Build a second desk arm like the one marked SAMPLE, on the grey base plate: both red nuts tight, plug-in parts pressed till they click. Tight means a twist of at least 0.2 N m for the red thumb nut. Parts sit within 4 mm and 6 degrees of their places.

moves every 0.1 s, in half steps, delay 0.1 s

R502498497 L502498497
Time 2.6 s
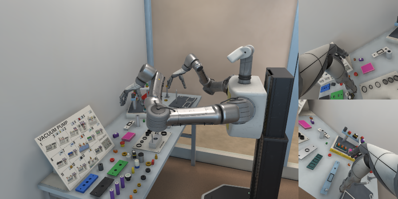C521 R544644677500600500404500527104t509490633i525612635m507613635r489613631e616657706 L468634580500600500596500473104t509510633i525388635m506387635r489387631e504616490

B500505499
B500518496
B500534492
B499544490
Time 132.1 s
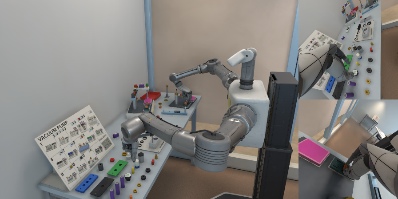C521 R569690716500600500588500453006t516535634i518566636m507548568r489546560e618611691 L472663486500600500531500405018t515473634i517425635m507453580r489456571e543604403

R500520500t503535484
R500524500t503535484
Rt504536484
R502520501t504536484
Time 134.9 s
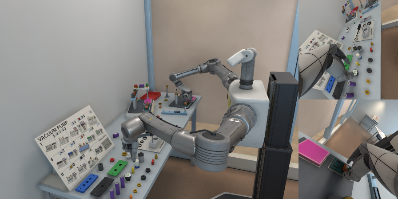C521 R569688716500600500588500453018t515526634i516575636m507546579r489543571e619610691 L472663486500600500531500405018t515473634i517425635m507453580r489456571e543604403

R480424498500516500500r500500501
R465408498500528500500e469474493
R450404495500536500500e447454485
R439410494500544500500e430446478
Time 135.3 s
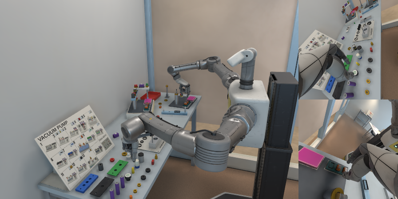C521 R563672715500600500580500440018t515526634i516575636m507546580r489543571e617606691 L472663486500600500531500405018t515473634i517425635m507453580r489456571e543604403

R432422492500550500500e419452476
R427464493500554500500e419482476
R424508494500556500500e419514480
R421546494499558502500e422538482
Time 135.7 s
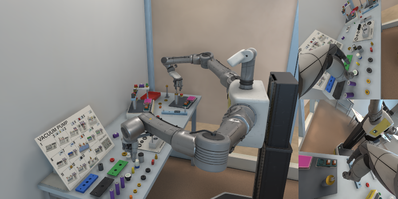C521 R548660714500600500554500416018t515526634i516575636m507546580r489543572e602597686 L472663485500600500531500405018t515473634i517425635m507453580r489456571e543604403

R419562495499560502500e424550479
R417568493502562501500e426552477
R418568492502560501500
R422566492501558503500
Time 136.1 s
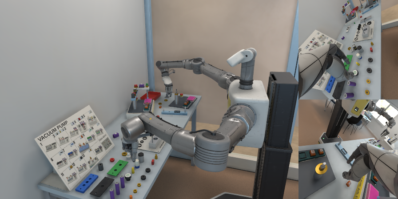C521 R530672713501600500513500401018t515526634i516575636m507547580r489543572e586606682 L472663486500600500531500405018t515473634i517425635m507453580r489456571e543604403

R429562494501554503500
R442552496503546502500e466550486
R455542495503536502500e482542490 Le493502503
R472528498501524503500e486532493
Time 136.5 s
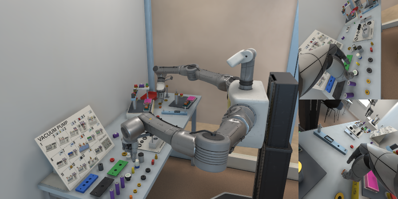C521 R516684712501600500477500403018t515526634i516575636m507546580r489543572e576616677 L472663486500600500531500405018t515473634i517425635m507453580r489456571e544604403

R487516498501514503500e487518491 Le493498503
R497512498e491512492
R499504497502502501500
hold
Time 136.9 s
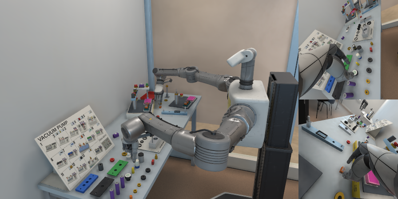C521 R512687712500600500468500405018t515526634i516575636m507547580r489543572e574620676 L472663486500600500531500405018t515473634i517425635m507453580r489456571e544604403

hold
hold
hold
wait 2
R505498496
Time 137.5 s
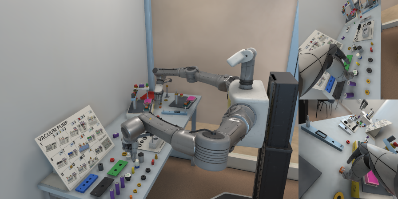C521 R512687712500600500468500405018t515526634i516575636m507547580r489543572e574620676 L472663486500600500531500405018t515473634i517425635m507453580r489456571e544603403

R506498495
hold
hold
hold
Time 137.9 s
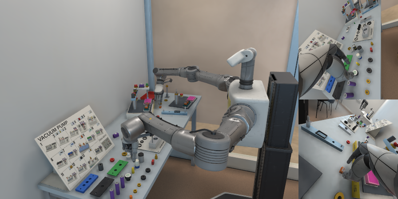C521 R512687712500600500468500405018t515526634i516575636m507547580r489543572e576619677 L472663486500600500531500405018t515473634i517425635m507453580r489456571e544603403

R502508497t500499500i500501500
R504518498500502500500
R504530498
R504534498
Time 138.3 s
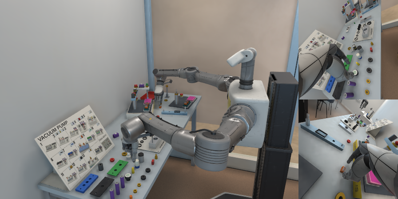C521 R512690712500600500467500406020t514526634i516576636m507547580r489543572e575621677 L472663486500600500531500405018t515473634i517425635m507453580r489456571e544603403

R502528497e488528489
R503518495e495518494
Re493512495
R505500496
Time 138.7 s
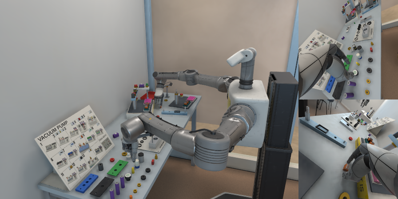C521 R512696712500600500467500406020t514525634i516577636m507547580r489543572e573626676 L472663486500600500531500405018t515473634i517425635m507453580r489456571e544603403

hold
hold
Rt500502500i500498500
Rt501505500i500494500
hold
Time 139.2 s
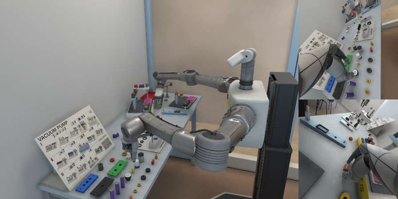C521 R512696712500600500467500406019t514526634i516576636m507547580r489543572e573626676 L472663486500600500531500405018t515473634i517425635m507453580r489456571e544604403

Rt501504500i500494500
Rt500504500i500494500
Ri500494500
Rt500503500i500493499
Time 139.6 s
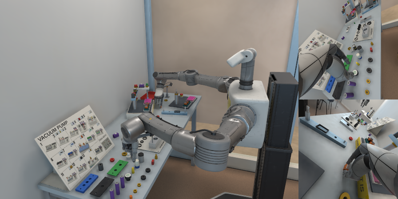C521 R512696712500600500467500406010t515531634i517569636m507547580r489543572e573626676 L472663486500600500531500405018t515473634i517425635m507453580r489456571e544604403

Rt500506498i501492497r500500499
Rt502521493i504479492m500500497r500500497
Rt504534486i506469485
R502496497t504537484i506466483m500500496r500500497
